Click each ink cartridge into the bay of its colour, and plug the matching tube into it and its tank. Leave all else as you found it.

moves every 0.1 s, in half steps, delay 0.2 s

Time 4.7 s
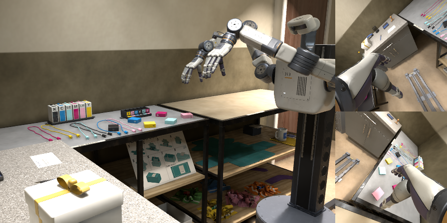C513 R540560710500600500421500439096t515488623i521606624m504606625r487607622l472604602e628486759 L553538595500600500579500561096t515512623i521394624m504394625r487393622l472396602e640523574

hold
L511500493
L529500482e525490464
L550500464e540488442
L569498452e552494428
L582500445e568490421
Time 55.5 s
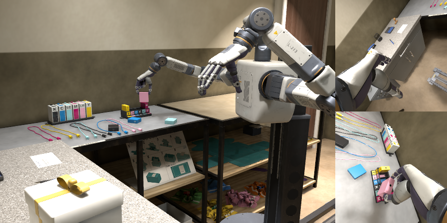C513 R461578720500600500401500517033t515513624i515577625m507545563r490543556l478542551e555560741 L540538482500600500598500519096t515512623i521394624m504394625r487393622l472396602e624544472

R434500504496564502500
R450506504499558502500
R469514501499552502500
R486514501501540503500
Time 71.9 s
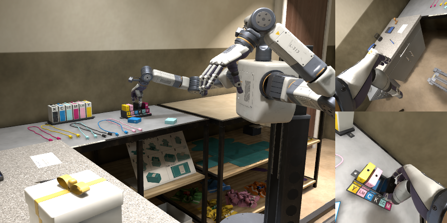C513 R454599729504600501439501579031t515515624i515577625m507545563r489543556l478541551e545570732 L540538481500600500598500519096t515512623i521394624m504394625r487393622l472396602e624544472

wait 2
R498516503
R498508503
R497502501
R499496502
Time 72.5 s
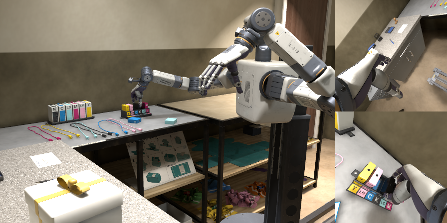C513 R454599729504600501439502579031t515515624i515577625m507545563r489543556l478541551e544570732 L540538481500600500598500519096t515512623i521394624m504394625r487393622l472396602e624544472

R499496502
hold
hold
Rt502524495i503477495
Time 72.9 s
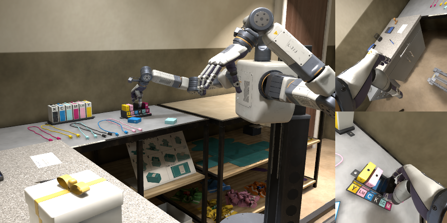C513 R454598729505600501439502579031t515515624i515577625m507545563r489543556l478541551e544570732 L540538482500600500598500519096t515512623i521394624m504394625r487393622l472396602e624544472

R499498502t500499500i500499500
Rt500498500i500502500
Rt500497500i500504500
R500500500t500490499i500511500m500499503r500499502l500500501
Ri500511500m500499507r500500504l501497503
Rt500494500i500505500m500498507r500499504l501498505
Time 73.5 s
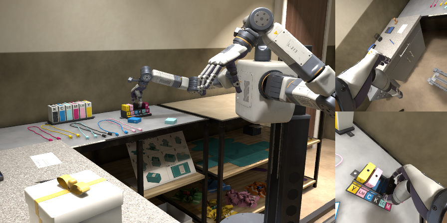C513 R454598729505600501439502579039t515510624i515582625m507545563r489543556l478541551e544570732 L540538482500600500598500519096t515512623i521394624m504394625r487393622l472396602e624544472

Rt500500501m500499507r500498507l501499503
Rt500503501m500500505l501500502
Rr500500503l500501503
R499488497500494500500r500500502
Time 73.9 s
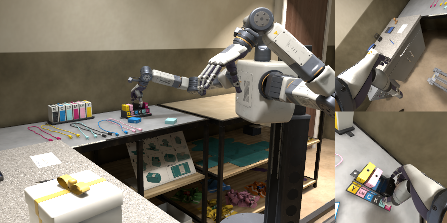C513 R454598729505600501439502579046t515505624i515587625m507543572r490541563l478539555e544570732 L540538482500600500598500519096t515512623i521394624m504394625r487393622l472396602e624544472

R498464495500486500500m500500501r500500502l500500503
R501452487501470498500e505476512
R503460470504452498500r500499501
R504478456504442498500
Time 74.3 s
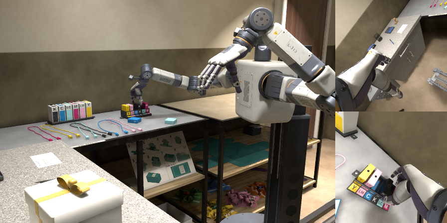C513 R453592728505600502430502571044t515506625i515587625m507543574r490541566l478540559e545567734 L540538482500600500598500519096t515512623i521394624m504394625r487393622l472396602e624544472

R505490447504436498500l501500501
R505498447504434498500
R506500446503434499500
R507502447504434500500
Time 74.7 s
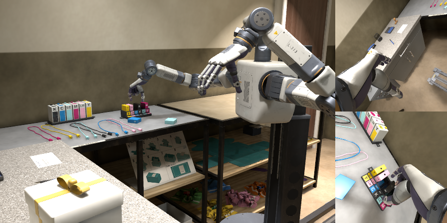C513 R455589717505600509405502532044t515506625i515587625m507543574r490540566l479539559e549565737 L540538482500600500598500519096t515512623i521394624m504394625r487393622l472396602e624544472

R507502447504434500500
R507504447503434502500
R507506447503434502500
R508508449503436502500
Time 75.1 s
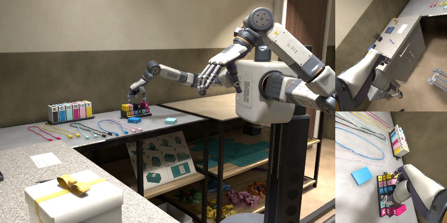C513 R456590706499599513401501484044t515506625i515587625m507543574r490540566l479539560e551565738 L540538482500600500598500519096t515512623i521394624m504394625r487393622l472396602e624544472

R506510448503436502500
R506510448503434502500
R506512448502434504500
R504518456502438504500e486510488
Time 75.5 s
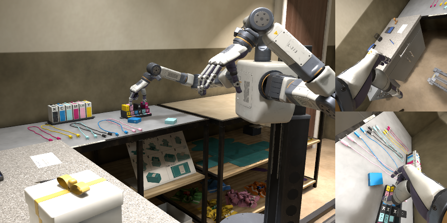C513 R457592695491599514420501440044t515506625i515587625m507543574r490540566l479539560e550567737 L540538482500600500598500519096t515512623i521394624m504394625r487393622l472396602e624544472

R501526470501442503500
R499530481501452503500
R497530494501466503500
R498522499501480503500
